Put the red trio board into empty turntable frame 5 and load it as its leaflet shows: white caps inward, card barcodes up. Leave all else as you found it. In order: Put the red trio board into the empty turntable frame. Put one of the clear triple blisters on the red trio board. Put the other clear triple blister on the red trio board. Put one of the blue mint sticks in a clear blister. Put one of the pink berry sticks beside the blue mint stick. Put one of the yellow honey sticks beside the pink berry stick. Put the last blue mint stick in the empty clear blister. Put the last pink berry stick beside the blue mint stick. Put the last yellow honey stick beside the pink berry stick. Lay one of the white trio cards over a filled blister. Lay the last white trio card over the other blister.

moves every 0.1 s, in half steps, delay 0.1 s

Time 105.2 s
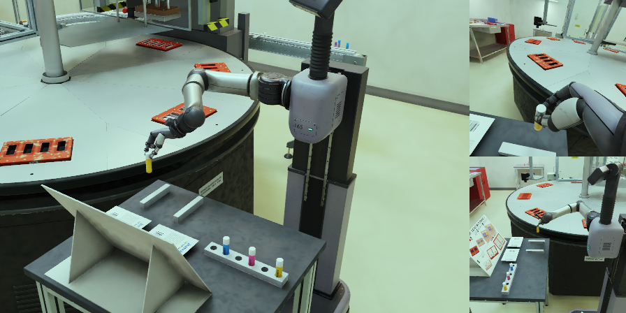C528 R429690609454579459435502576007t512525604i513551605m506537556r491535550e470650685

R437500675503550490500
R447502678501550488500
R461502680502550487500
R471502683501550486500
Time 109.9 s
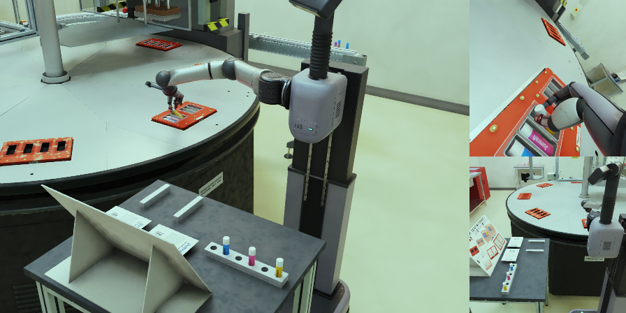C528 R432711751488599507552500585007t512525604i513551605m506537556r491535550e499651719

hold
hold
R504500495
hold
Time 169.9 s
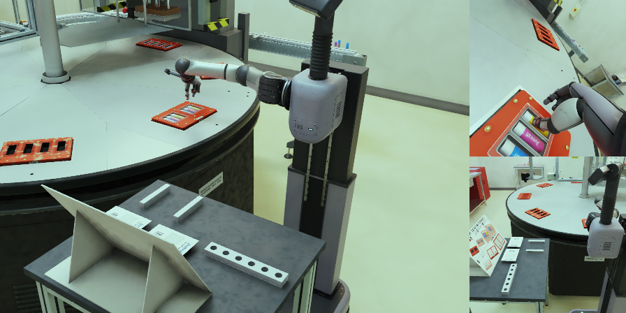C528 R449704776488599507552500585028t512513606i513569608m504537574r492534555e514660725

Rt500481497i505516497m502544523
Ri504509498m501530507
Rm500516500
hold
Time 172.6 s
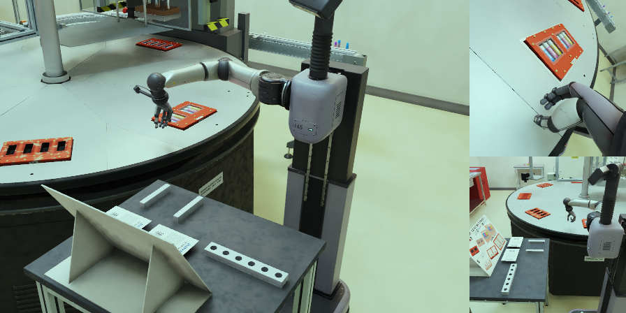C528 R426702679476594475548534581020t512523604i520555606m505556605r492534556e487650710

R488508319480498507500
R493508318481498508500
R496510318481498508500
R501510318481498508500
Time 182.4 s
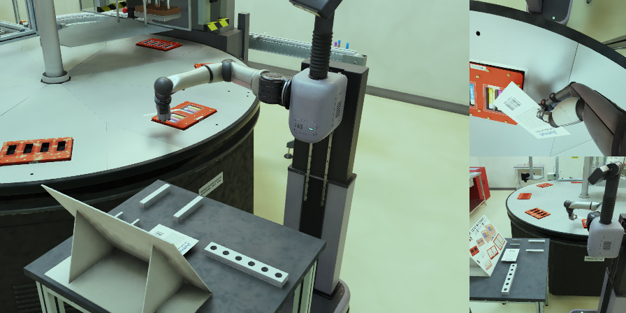C528 R431695708481540590510592461000t512532604i521542605m505543605r492536549e496652717

R526500619502564501500
R526500619503564502500
R527500617503564502500
R528500616504560501500
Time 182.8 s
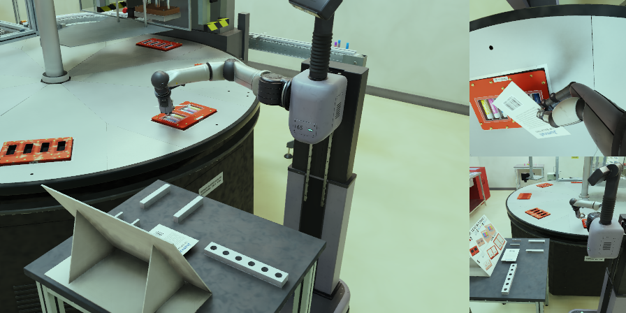C528 R435696727512539591496592461000t512532604i521542605m505543605r492536549e498652718

R526500606503556500500
R524500595503550500500
R521500578502542501500
R518500563502534501500
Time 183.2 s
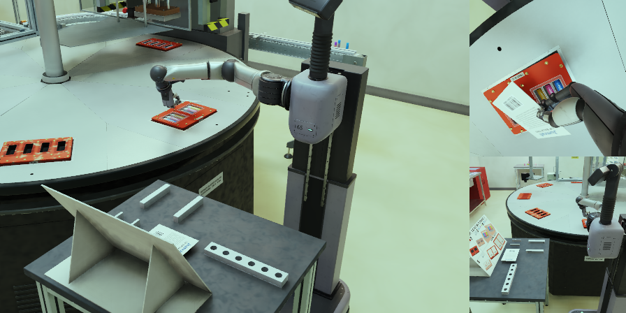C528 R440696743538538584485592465000t512532604i521542605m505543605r492536549e498653718

R513498547502526501500
R509498532503518500500
R507498518
hold
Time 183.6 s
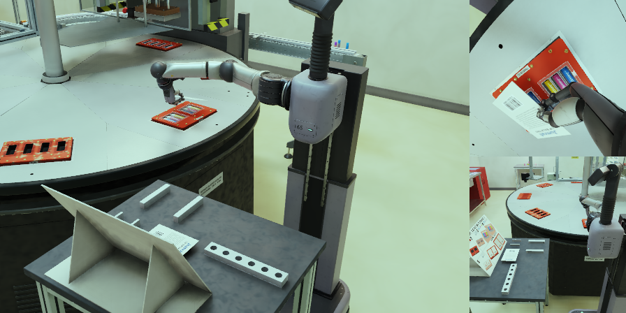C528 R442696749548538579481593468000t512532604i521542605m505543605r492536549e496653717

hold
R501498498
hold
hold
hold
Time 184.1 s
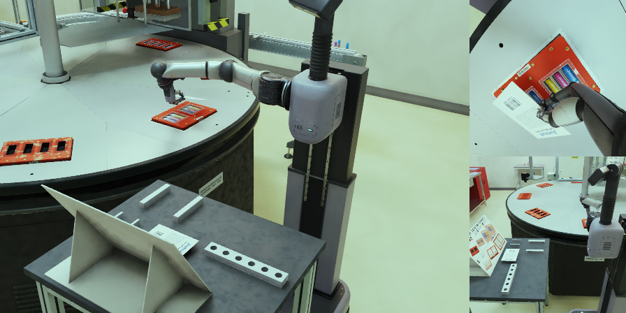C528 R442696750549537579481593468000t512532604i521542605m505543605r492536549e496653717

hold
hold
R501498496
R499498494
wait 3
R502498497
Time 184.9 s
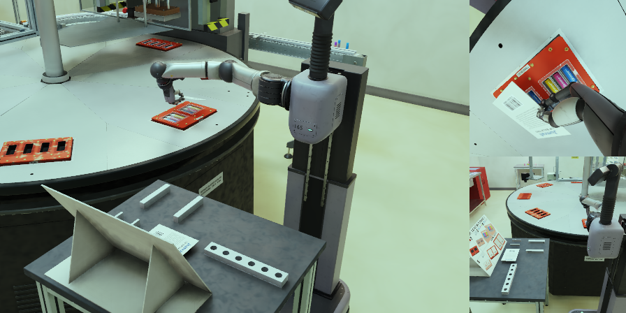C528 R442696750548537579481593468000t512532604i521542605m505543605r492536549e496653717

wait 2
R508508506498504503500
R512520517498508506500
R522538531497512510500
R526548539498512513500
R523550532497510510500
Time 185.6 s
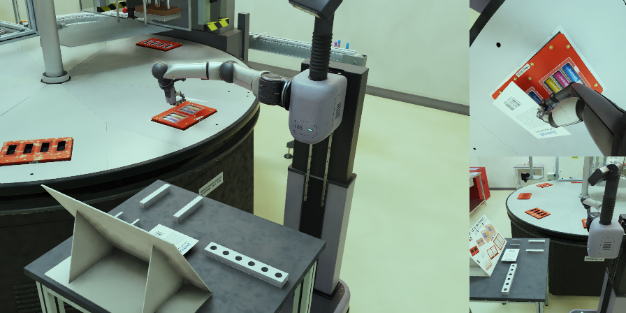C528 R444700753550540577477592468000t512532604i521542605m505543605r492536549e498655718

R517542520497506508500
R508528509
hold
hold
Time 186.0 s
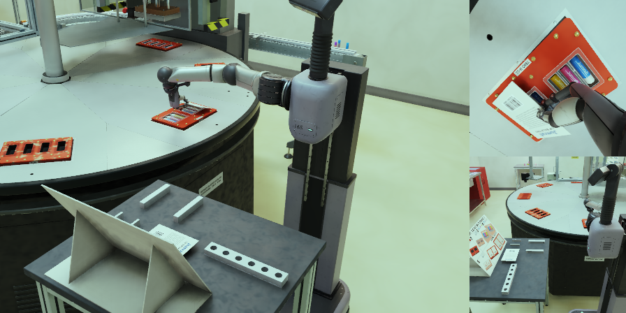C528 R446707756551543574472590467000t512532604i521542605m505543605r492536549e500657719

hold
R502498497
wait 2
R504494501495498504500t500505498i499498499m500499499
R506490505488494506500t500502500i500499500m500499500
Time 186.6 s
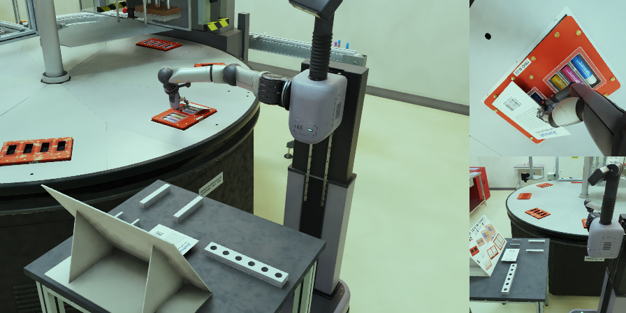C528 R446707756551543574472590467000t512532604i521542605m505543605r492536549e501657719

R508492506476490512500t500499500i500501500m500501500
R510496507468488516500t500498500i500502501m500502500
R510500507461488519500t500497500i500504501m500504500
R508504509457490521500t500496500i500505500m500505500
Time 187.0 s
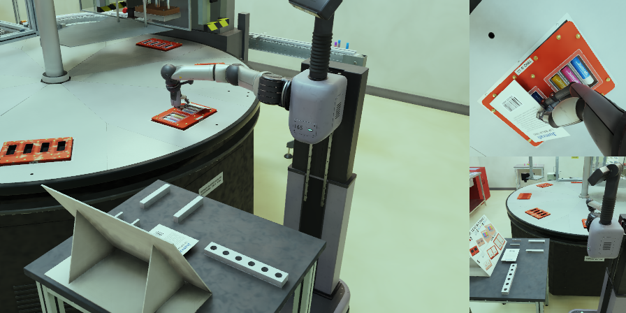C528 R447707758545555570468583455001t512531604i521544606m505544605r492536549e505658722

R507506508458492523500t500488500i500515499m500513500r500499503
R505508506456496525500t500481500i500518500m500519500r500499504
R506508505459498525500i500519499m500518500r500499504
R506506505460500523500t500491500i499512500r500499504
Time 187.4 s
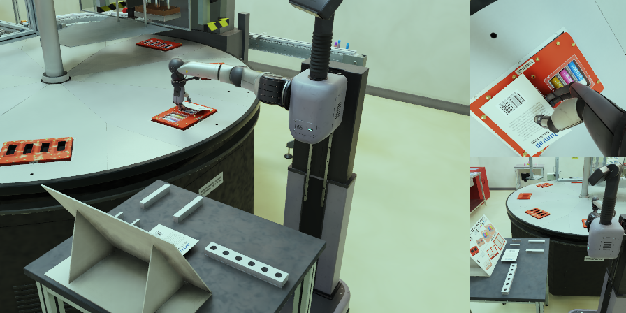C528 R448708759534575556461566436031t512517605i521559606m505560605r492535552e508661723

R503504502464500521500
R503502500468500519500
R501500496476500515500i500501500
R499498494483500512500
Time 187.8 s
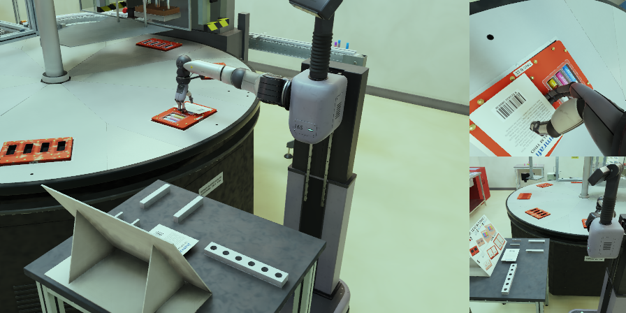C528 R448710759525588540455547424044t512511604i520568606m505568605r492534555e508663722

R499496492
R496492489495500504500
R498480489
R498464489
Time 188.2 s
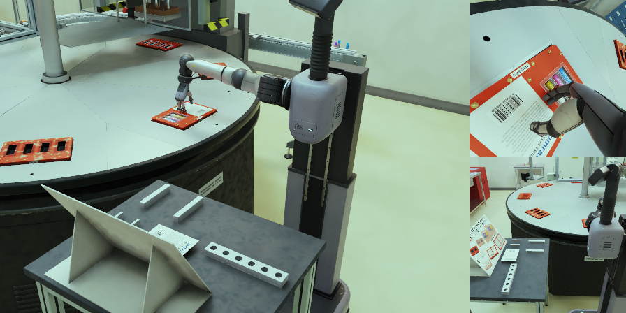C528 R447709758521591535453541422044t512511604i520568606m505568605r492534555e509663722

R502442484504500498500
R504428478505500496500e513466510
R504430471508500496500e514470511
R505446469508500496500
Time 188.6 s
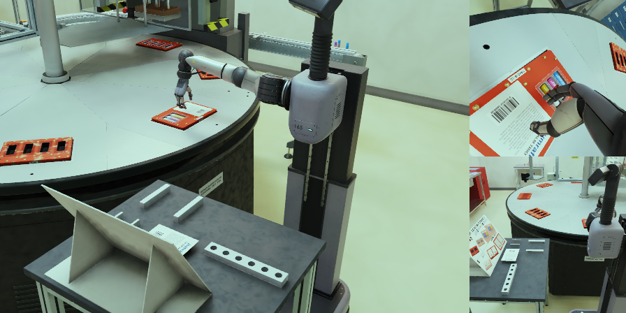C528 R447701756522591537453542422044t512511604i520568606m505568605r492534555e511659724

R504468475505500496500
hold
hold
R501496496
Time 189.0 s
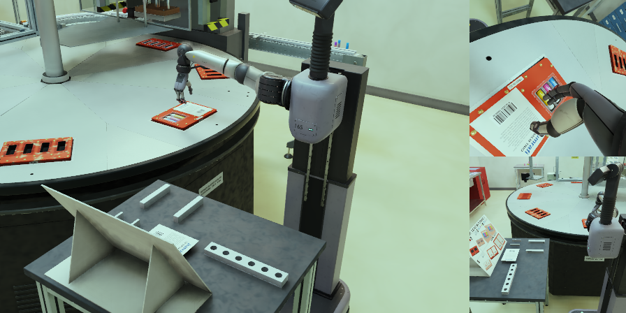C528 R448696753523589539454545424044t512511604i520568606m505568605r492534555e512658725

hold
hold
R492498477502492501500t501509500i500492500m500492500
R483500455503484500500t501512500i500488500m500488500
R469500417504468501500t500505500i500494500m500494500
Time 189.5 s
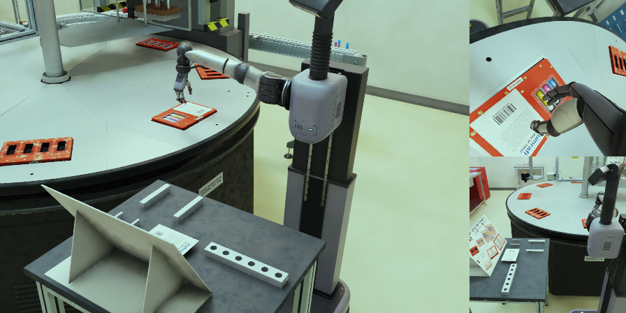C528 R447696751522589540456546422031t513517605i520561606m505561605r492534555e512658724

R456502385504454501500t501510498i500495499m500496499r500500499
R447502361506444502500t500502500i500497500m500497500r500500501
R443504348506438502500t500508498i499494499m500496499r500500499
R444502344506436502500t501519494i499488497m500490497r500500498
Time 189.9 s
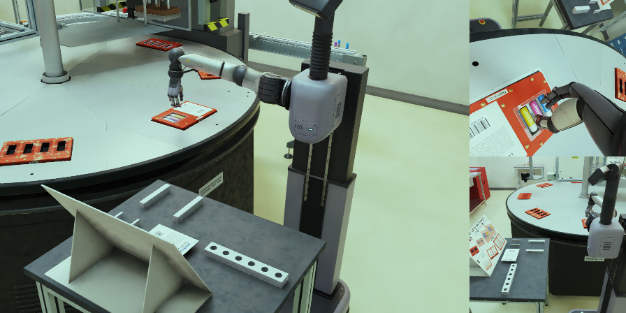C528 R439696732510588547478548415020t513524604i520555605m505556605r492534555e509660723

R448502342504436501500t500502500i500498500m500499500r500501500
R453504343503434502500t501508498i500496499m500496499r500500499
R457504343503434502500t499489503i501506501m500504502r500500502
R464506344505434504500i500505501
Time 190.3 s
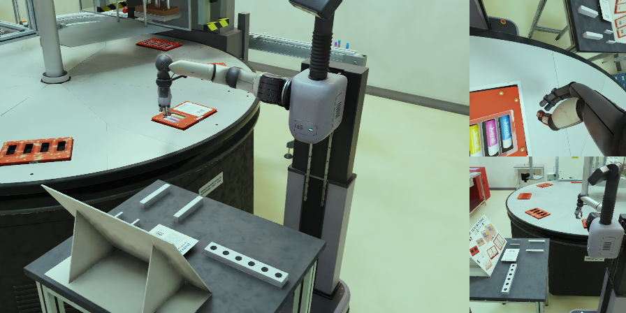C528 R430697708491586550508551414006t513532602i519550604m505552604r492534554e500660719

R470506346505436504500r500500501
R477506346505436504500i500502501e443482460
R482506347505434504500e441476456
R488506349505434504500
